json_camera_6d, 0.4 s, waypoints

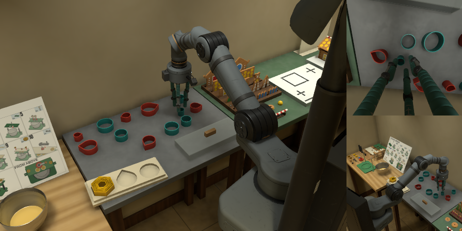R 27 -44 1517, 1 81 59, -15 59 -79, 37. Base. Camera 944, -2 -79 -61
{"arm": {"position": [0.027, -0.044, 1.517], "rotation": [0.989, 0.077, -0.129, -0.150, 0.588, -0.795], "gripper": 0.037}, "base": [0.000, 0.000, 0.000]}

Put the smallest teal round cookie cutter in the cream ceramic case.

{"arm": {"position": [0.034, -0.047, 1.528], "rotation": [0.989, 0.078, -0.129, -0.150, 0.595, -0.790], "gripper": 0.037}, "base": [0.000, 0.000, 0.000]}
